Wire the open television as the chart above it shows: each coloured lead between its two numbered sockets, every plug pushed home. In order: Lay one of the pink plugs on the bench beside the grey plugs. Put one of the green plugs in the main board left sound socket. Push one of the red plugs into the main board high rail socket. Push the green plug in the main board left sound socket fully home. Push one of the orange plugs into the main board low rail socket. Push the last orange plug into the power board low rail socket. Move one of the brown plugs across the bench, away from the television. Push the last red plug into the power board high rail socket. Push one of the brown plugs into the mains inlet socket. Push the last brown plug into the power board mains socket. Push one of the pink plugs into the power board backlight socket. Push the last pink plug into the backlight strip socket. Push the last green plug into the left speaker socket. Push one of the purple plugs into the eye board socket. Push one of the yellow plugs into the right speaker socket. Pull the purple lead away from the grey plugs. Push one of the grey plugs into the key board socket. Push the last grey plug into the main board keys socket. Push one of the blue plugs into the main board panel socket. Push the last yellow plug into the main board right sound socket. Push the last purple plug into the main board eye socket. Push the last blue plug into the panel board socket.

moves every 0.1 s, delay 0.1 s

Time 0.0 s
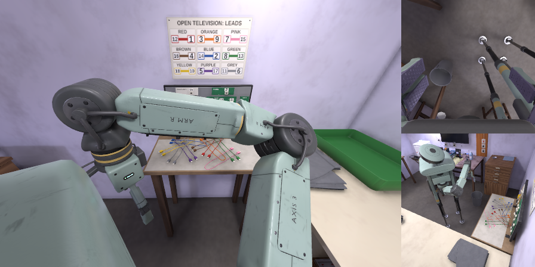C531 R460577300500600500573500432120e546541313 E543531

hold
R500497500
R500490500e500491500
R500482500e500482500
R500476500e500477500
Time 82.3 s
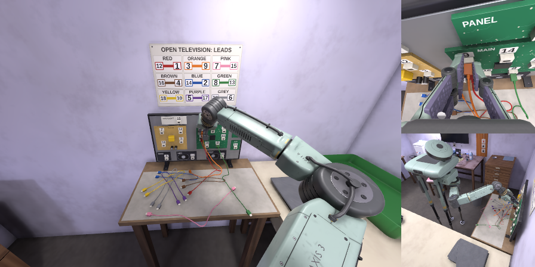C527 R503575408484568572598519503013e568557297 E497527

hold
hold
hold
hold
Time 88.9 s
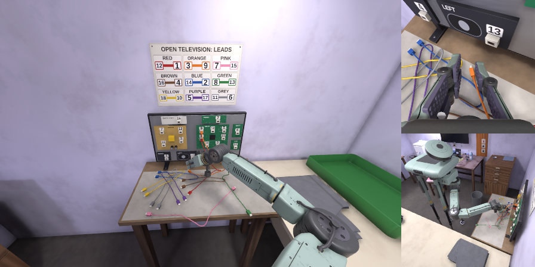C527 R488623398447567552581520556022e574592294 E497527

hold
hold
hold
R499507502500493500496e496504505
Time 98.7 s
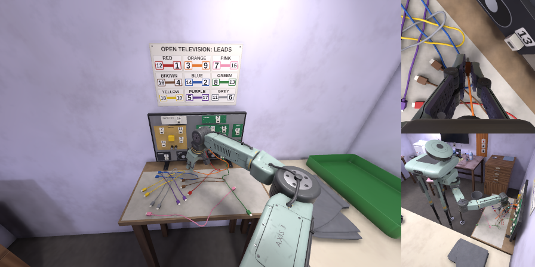C527 R487625395476594524562496578008e560571311 E497527

R499488490500497500500
R497479478500493501500
R496475466499489501500e513490485
R497475457499486501500e516490481
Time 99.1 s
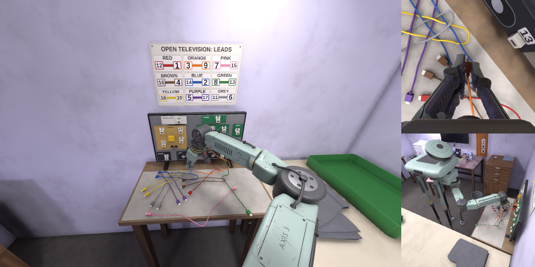C527 R487621391474594523559496581008e562570308 E497527

R501481453498484501500e518494478
R510491452498483501500
R520501454498484500500
R528509455498484500500e527517465
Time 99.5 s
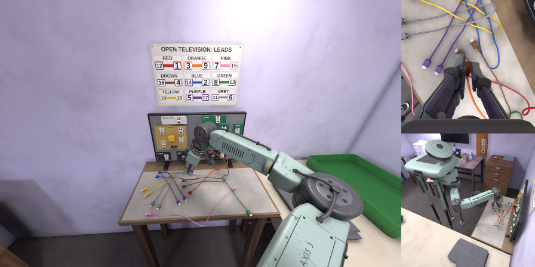C527 R488613372469594516540497592008e570568298 E497527

R531515457498484501500e525518463
R533522460498483501500
R529526467498485500500
R517529476498488500500
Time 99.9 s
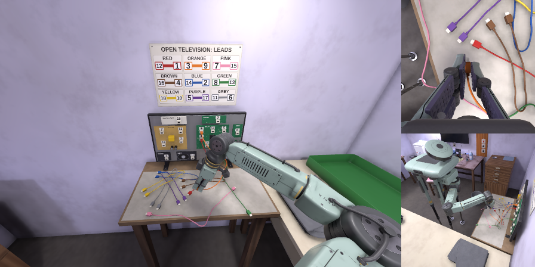C527 R500619354466594508517498598008e581576283 E497527

R504529485499491500500e503516493
R491524493499495499500
R483517498
R484511500
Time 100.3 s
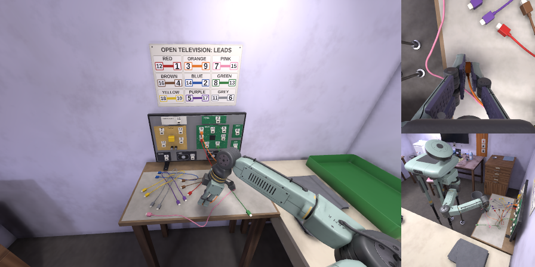C527 R503630346465594501504500600008e583584278 E497527

R490507499
R496503500
R499501500500500501514
hold
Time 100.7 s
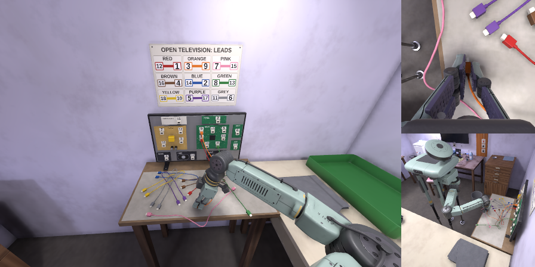C527 R498634346466594501504500600008e582585281 E497527

R501500500500500500500
hold
R500498500
R501490500
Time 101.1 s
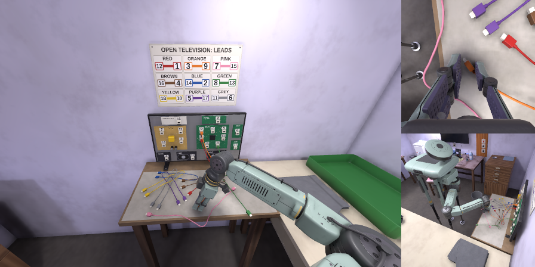C527 R498634346465594501504500600022e582586281 E497527

R503480500
R504476500e500486499
R503477500e499485500
R502486500
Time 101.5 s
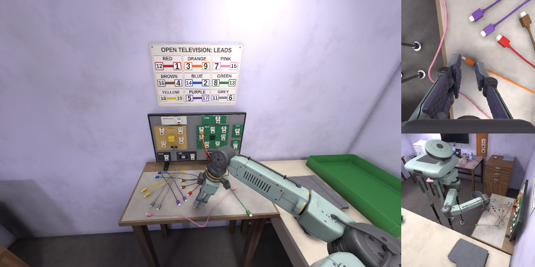C527 R499627346466594501504500600022e582582281 E497527

hold
R500500500
hold
R500500500500499500500
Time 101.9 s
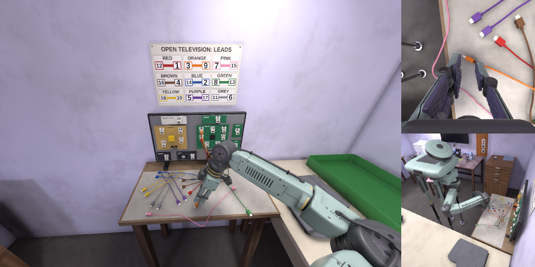C527 R500623346465594501504500600022e582579280 E497527

R500500501500494502500
R499500502500486505500
R499500503499475508500e495518513
R499500504498466511500
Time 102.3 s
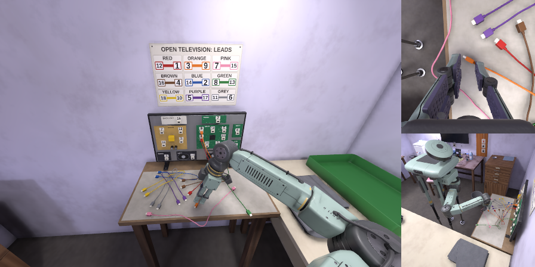C527 R500623347463593498494500600022e582582282 E497527

R498500505496461512500
R497501506494459512500e476514539
R497502506492459510500e472496542
R497502506492463508500e472476539
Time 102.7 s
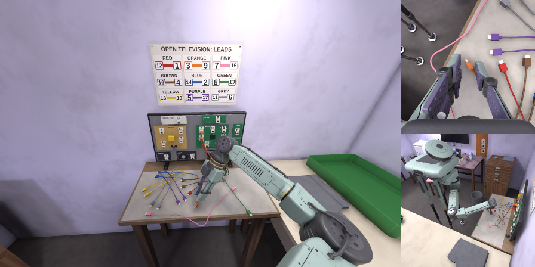C527 R499622349456584470443500582022e575591294 E497527

R497502504494472506500
R499502503496484503500
R500502501498493501500e493481507
hold
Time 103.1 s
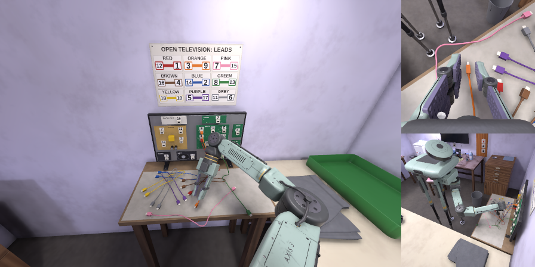C527 R498623350466576445415500553022e565586307 E497527

hold
hold
hold
hold
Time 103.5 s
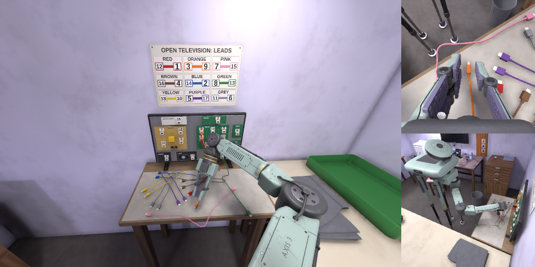C527 R498625350467576444414500551022e565581307 E497527

R499506500500499500496
R499513500
R499519500500499500500
R499520499500499500500
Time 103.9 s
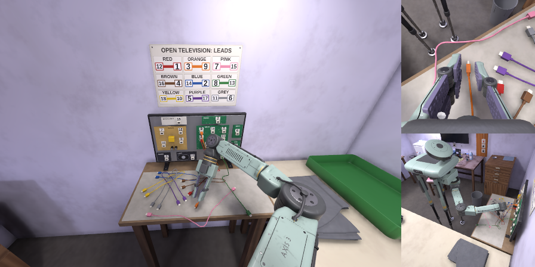C527 R498627351467576444414500550019e564583307 E497527

R499517499
R499511499e500504500
Re501499499
hold
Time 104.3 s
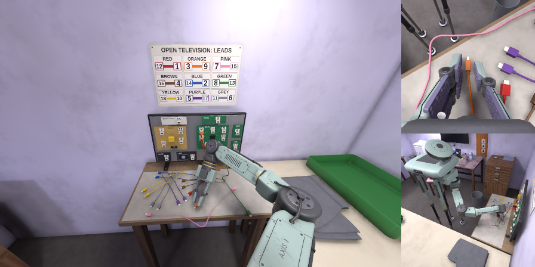C527 R498634350468576444413500550018e564587307 E497527

hold
hold
R500500500500500500482
hold
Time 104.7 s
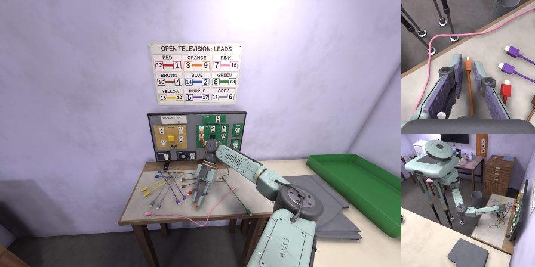C527 R498633350468576444413500550018e564585307 E497527

hold
hold
hold
hold
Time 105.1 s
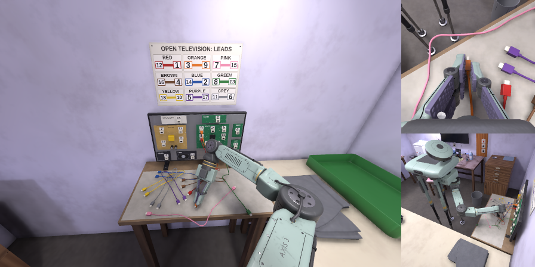C527 R498633350468576444413500550008e564585307 E497527

R500499500
R500493500
R500485501
R501481502
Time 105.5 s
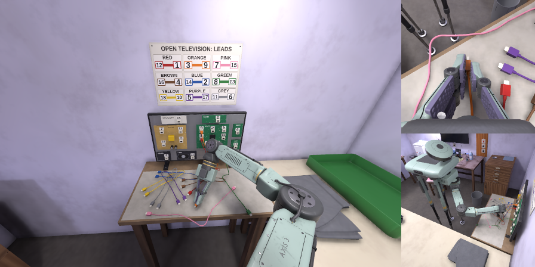C527 R498632350468576444413500550007e564585307 E497527

R501482502e498488502
R501489501e499492501
hold
hold
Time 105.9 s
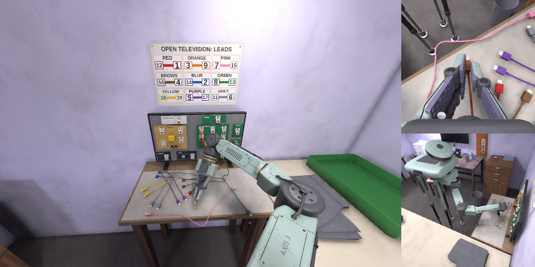C527 R498625351468576444413500550007e564581308 E497527

hold
R500495500498505498500
R499488501496512495500
R495481503493522490500e502480496
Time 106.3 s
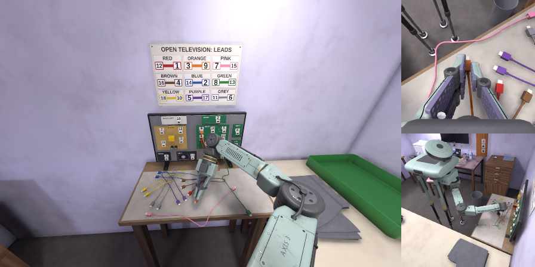C527 R498625351467576444414501552007e564582308 E497527

R491476504489529487500e501476496
R485476506486534486500e499476497
R480478508484537487500e498476497
R477480509482538489500e498479497
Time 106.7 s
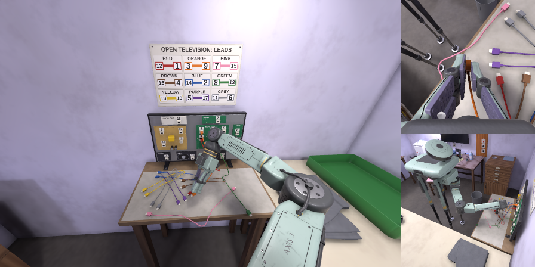C527 R494616353459574447442524578007e564573306 E497527

R477481510481538491500e501491497
R479482510480537494500e507514496
R482483512479537498500e512533494
R488485518480536502500e513544492
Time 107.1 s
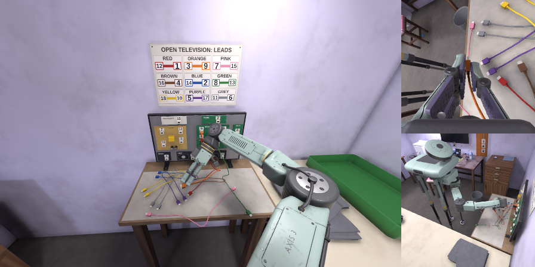C527 R485608357442568455495552585007e565570305 E497527

R494486523480537506500e514546489
R500487527482538509500e515544483
R503487529484538511500e518532475
R503488530485539514500e520522470
